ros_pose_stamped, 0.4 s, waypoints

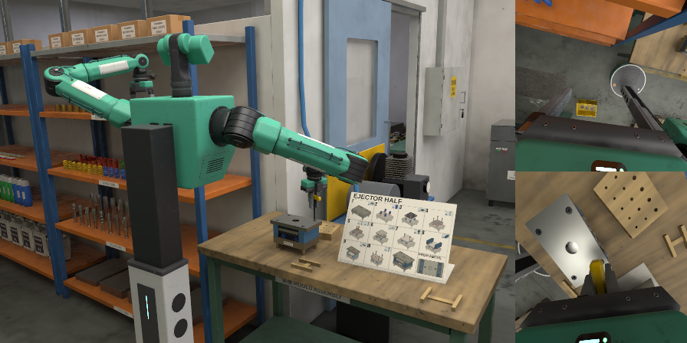R 580 -230 203, 4 7 -100, 90 -43 1, 15. L 301 504 642, 0 0 -100, 0 -100 0, 110. Base. Camera -1069 -1122 773, 79 57 -22, 58 -82 -4
right_pose: {position: {x: 0.5798, y: -0.2303, z: 0.2027}, orientation: {x: -0.846, y: -0.532, z: -0.036, w: 0.018}}
right_gripper: {position: 0.0155}
left_pose: {position: {x: 0.3008, y: 0.5039, z: 0.6424}, orientation: {x: 1.000, y: 0.000, z: -0.001, w: 0.001}}
left_gripper: {position: 0.1100}
base: {forward: 0.0000, left: 0.0000, turn_left: 0.000}

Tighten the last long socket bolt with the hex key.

right_pose: {position: {x: 0.5742, y: -0.2307, z: 0.2031}, orientation: {x: -0.515, y: -0.856, z: -0.024, w: 0.033}}
right_gripper: {position: 0.0000}
left_pose: {position: {x: 0.3005, y: 0.5045, z: 0.6423}, orientation: {x: 1.000, y: 0.000, z: 0.000, w: 0.001}}
base: {forward: 0.0000, left: 0.0006, turn_left: -0.001}
